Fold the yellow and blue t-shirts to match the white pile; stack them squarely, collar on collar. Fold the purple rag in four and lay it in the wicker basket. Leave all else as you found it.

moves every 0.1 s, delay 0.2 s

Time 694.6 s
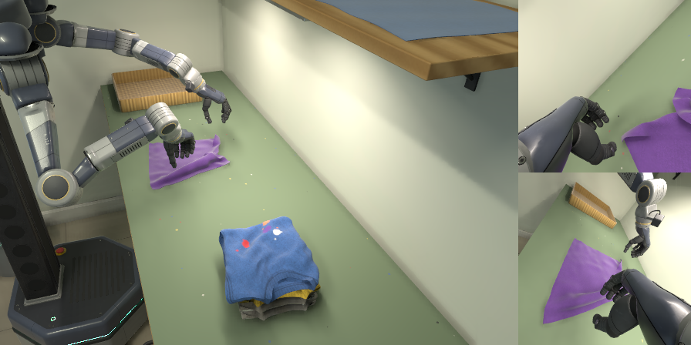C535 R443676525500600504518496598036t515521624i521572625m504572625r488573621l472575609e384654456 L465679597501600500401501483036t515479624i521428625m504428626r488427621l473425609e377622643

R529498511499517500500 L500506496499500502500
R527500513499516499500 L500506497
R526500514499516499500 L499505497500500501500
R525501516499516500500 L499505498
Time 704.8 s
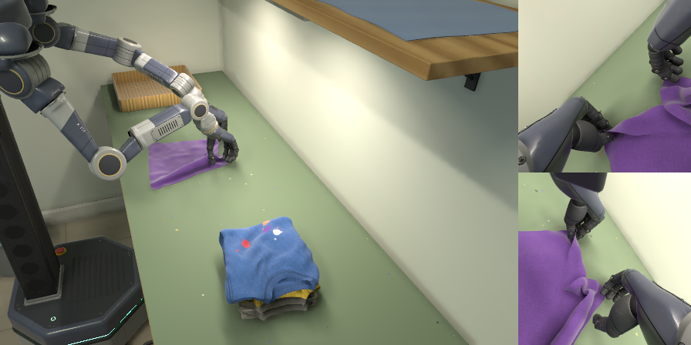C535 R470693549494599485573514567036t515521624i521572625m504572625r488573621l472575609e398659489 L465695593500600499401500483000t515462625i521449626m504452626r488453621l472451609e378629637

R499502500500500499500
hold
hold
Ri500500501
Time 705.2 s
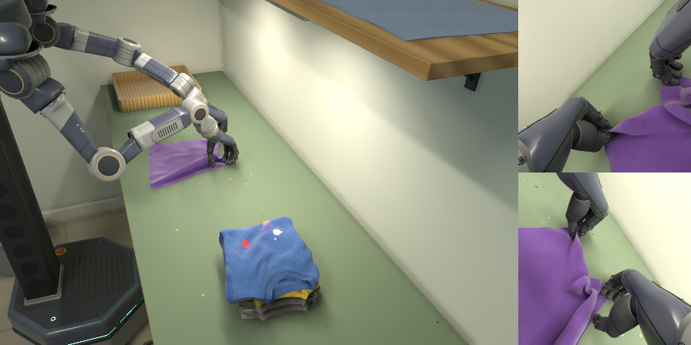C535 R470695549495599485573514567036t515521624i521572625m504572625r488573621l472575609e397660490 L465695593500600499401500483000t515462625i521449626m504452626r488453621l472451609e378629637

R499501499
R500501497i500501501
R501501495
R503501493
R504501491499501500500
R504501491
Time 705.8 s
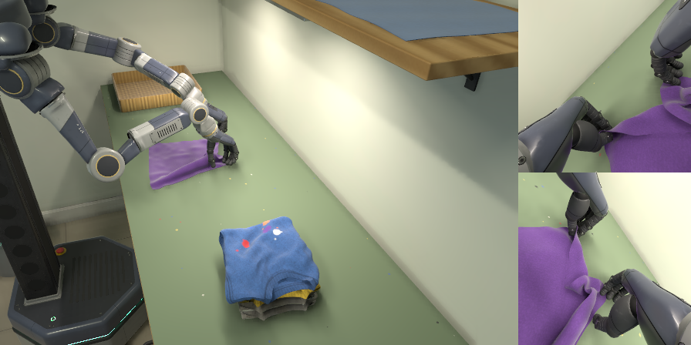C535 R470695548495599486573513568036t515521624i521572626m504572625r488573621l472575609e397660489 L465695593500600499401500483000t515462625i521449626m504452626r488453621l472451609e378629637

R503501491500501501500
R503501490
R504501490499501500500i499501500
R503502491499501500500
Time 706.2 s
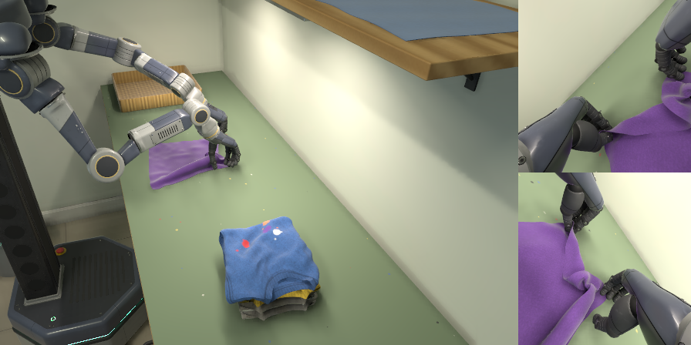C535 R472695545495599486573513567036t515521624i521572626m504572625r488573621l472575609e397659488 L465695593500600499401500483000t515462625i521449626m504452626r488453621l472451609e378629637

R503502492
R502501493
R501501495
hold
